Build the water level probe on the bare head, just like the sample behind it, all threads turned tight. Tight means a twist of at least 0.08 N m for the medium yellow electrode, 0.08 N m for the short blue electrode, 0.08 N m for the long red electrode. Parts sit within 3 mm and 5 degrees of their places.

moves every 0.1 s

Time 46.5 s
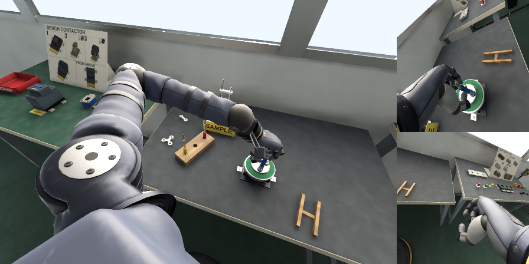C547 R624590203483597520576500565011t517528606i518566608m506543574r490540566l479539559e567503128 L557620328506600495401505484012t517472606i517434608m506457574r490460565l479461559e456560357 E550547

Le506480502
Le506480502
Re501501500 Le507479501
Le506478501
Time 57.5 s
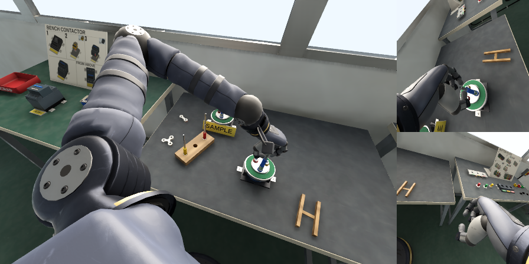C547 R624590203483597520576500565011t517528606i518566608m506543574r490540566l479539559e567504128 L557614328499600499402499479008t518470606i518437608m507456574r490459566l478461560e463541357 E550547

L499499501501452500500
L499500500500448500500e545505499
L500501499500447500500
L500500498501447501500e557498492
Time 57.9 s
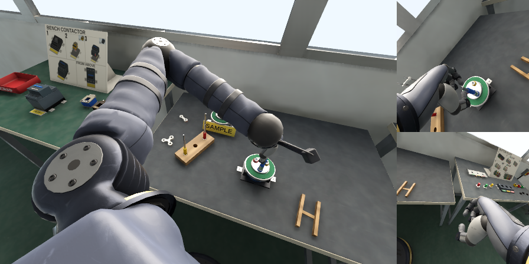C547 R624590203483597520576500565011t517528606i518566608m506543574r490540566l479539559e567504128 L556613329501600499445500417008t518470606i518437608m507456574r490459566l478461560e480546357 E550547

L499500498501447501500e554497489
L499500498500448501500e550488484
L499501497500448502500e547475480
L499500498500451502500e540470478
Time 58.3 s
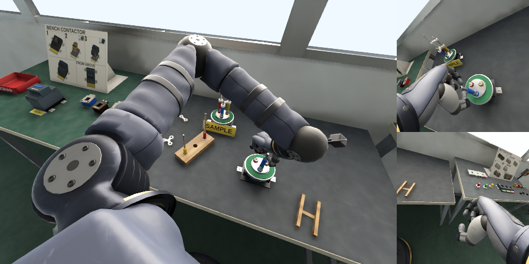C547 R624590203484597519576500565011t517528606i518566608m506543574r490540566l479539559e567504128 L556614328501600500521500402008t518470606i518437608m507456574r490459566l478461560e502541350 E550547

L500499499500466501500e524481485
L500499499500481501500e512492492
L499500500500487501500e508494494
L500500500500489500500e507493494
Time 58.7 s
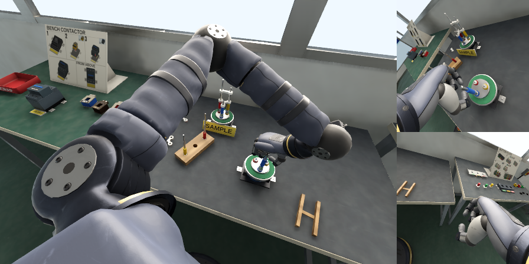C547 R624590203483597520576500565011t517528606i518566608m506543574r490540566l479539559e567504128 L556614328500600501556500417008t518470606i518437608m507456574r490459566l478461560e509535346 E550547

L500499500499489500500e505492495
L500499499499489500500e505492495
L500500499500488500500
L501502496499490501500e513477484
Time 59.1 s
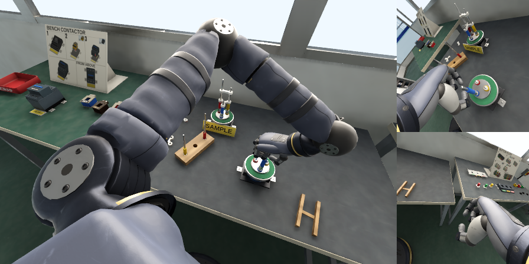C547 R624590203483597520576500565011t517528606i518566608m506543574r490540566l479539559e567504128 L556613328500600500570500428008t518470606i518437608m507456574r490459566l478461560e511533344 E550547

L500501498499490501500e520450466
L500497502501493500500e513460472
L500497502
hold
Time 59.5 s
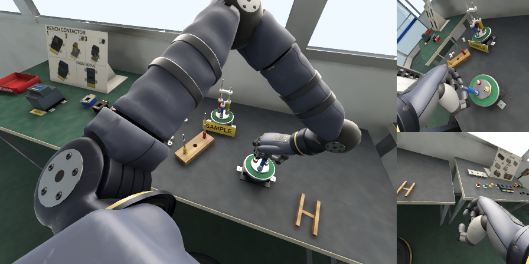C547 R624590203483597520576500565011t517528606i518566608m506543574r490540566l479539559e567504128 L556613328500600500576500435008t518470606i518437608m507456574r490459566l478461560e516519335 E550547

hold
hold
hold
hold
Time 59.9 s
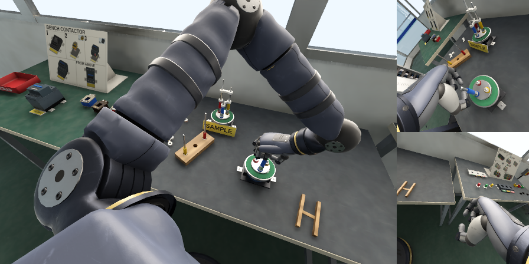C547 R624590203483597520576500565011t517528606i518566608m506543574r490540566l479539559e567504128 L556613328500600500576500435008t518470606i518437608m507456574r490459566l478461560e516519334 E550547

L500500499
L500500500
hold
hold
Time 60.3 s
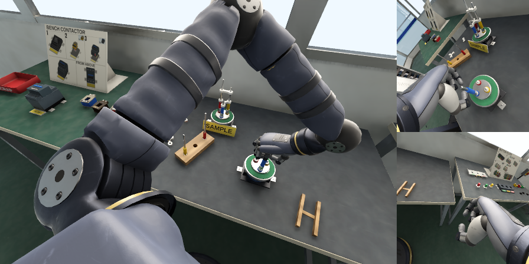C547 R624590203483597520576500565011t517528606i518566608m506543574r490540566l479539559e567504128 L556613327500600500576500435008t518470606i518437608m507456574r490459566l478461560e517519334 E550547

Lt499499500
Lt499495500i500505500
hold
Lt500496500i500505500
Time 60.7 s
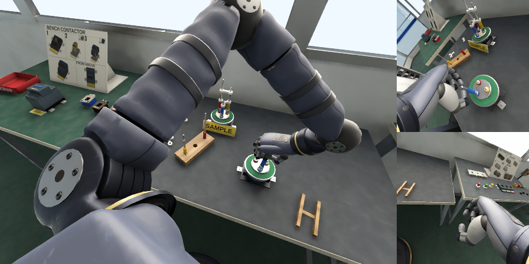C547 R624590203483597520576500565011t517528606i518566608m506543574r490540566l479539559e567504128 L556613327500600500576500435003t517466606i518440608m507456574r490459566l478461560e516519334 E550547

Li500505500
Lt500499500i500505500
Lt500498500i500505500
Lt500497500i500500499
Lt501498498i501504497l500500499
Lt501492495i502510494m500500497r500500498l501500498
Lt502486491i503515491r500500497l501500497
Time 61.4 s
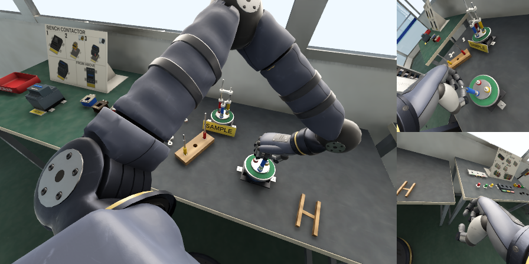C547 R624590203483597520576500565011t517528606i518566608m506543574r490540566l479539559e567504128 L556613327500600500576500435000t517463606i519445608m507456573r490459565l479461559e516519334 E550547

L500500500500514500500t502486491i503515490m500500497e494502506
L500500501500537500500t502485491i503516490m500500497r500500497l501500497e484505515
L500500502500550500500i503516490m500500497r500500497e475509523
L501500502500554499500m500500497l501499498e467515527
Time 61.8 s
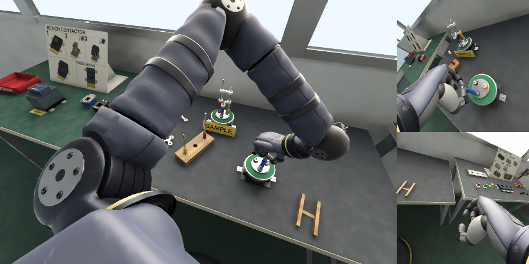C547 R624590203483597520576500565011t517528606i518566608m506543574r490540566l479539559e567504128 L555614328499600500539500408000t517463606i519445608m507456569r490459561l479461556e510521340 E550547

L502500502500554499500m500500497r500500497l500500498e461512526
L502500501500554500500
L503500500500554500500m500500497r500499497l500500498e450512523
L503500500499554500500e440524525
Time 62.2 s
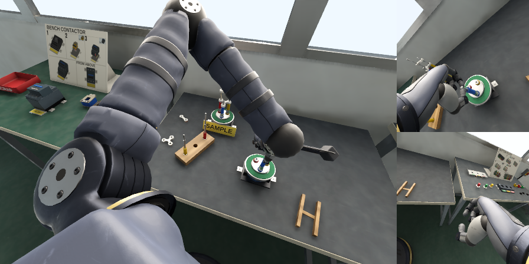C547 R624590203483597520576500565011t517528606i518566608m506543574r490540566l479539559e567504128 L556613329499600500458500409000t517463606i519445608m507456566r491459558l479461553e491526351 E550547

L503500500499554500500m500500497
L502500499500554499500m500499498r499499498l500499499e449505507
L502500499500548499500
L502500498500540500500
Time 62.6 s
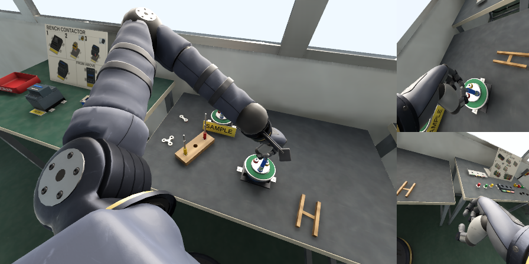C547 R624590203483597520576500565011t517528606i518566608m506543574r490540566l479539559e567504128 L557614329500600500406500466000t517463606i519446608m507455563r490458556l479460552e469530355 E550547

L501501498500536501500t503484490r500499499l500499499e494485495
L501501497499532500500
L501500498499526500500
L501500498500521500500e503497499
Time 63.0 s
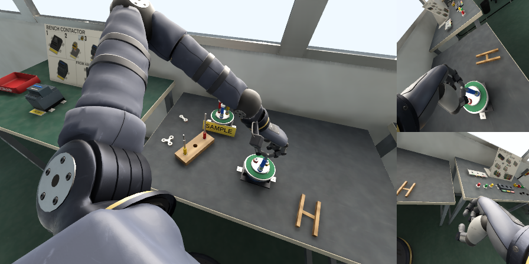C547 R624590203483597519576500565011t517528606i518566608m506543574r490540566l479539559e567504128 L557613329500600500401500514000t517463606i519446608m507455563r490457556l478459551e469522352 E550547

L501500498501520500500e495518506
L501500498500520500500e492529509
L500500498500522501500
L500500498500528501500
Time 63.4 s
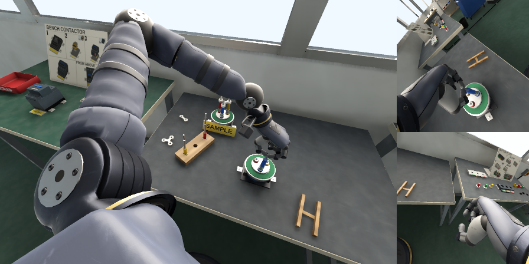C547 R624590203484597519576500565011t517528606i518566608m506543574r490540566l479539559e567504127 L558613328500600500410500544000t518463606i519446608m507455563r490457556l478459551e466533356 E550547

L500500498500534501500
L500500498500538500500
L500500498500545500500
L500500497500551500500e539513499
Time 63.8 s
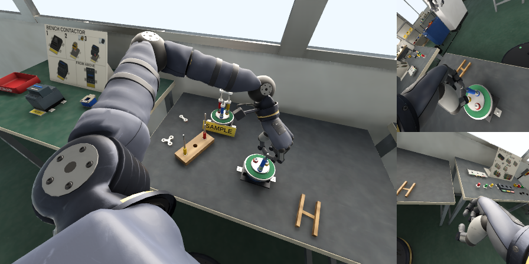C547 R624590203483597520576500565011t517528606i518566608m506543574r490540566l479539559e567504128 L558613328500600500450500586000t518463606i519446608m507455563r490457556l478459551e473544358 E550547

L499500497500554500500
L499500498501554500500e549503491
Re498502500 L498500498501554501500
L498500498501554501500
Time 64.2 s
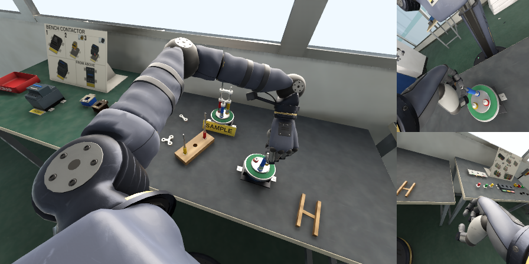C547 R624590203483597519576500565011t517528606i518566608m506543574r490540566l479539559e567503128 L557613327500600499529500596000t518463606i519446608m507455563r490457556l478459551e493545354 E550547

L498500499501555500500
L498500499501555500500e532496485
L498500500502554500500
L498500500502549500500e519493489
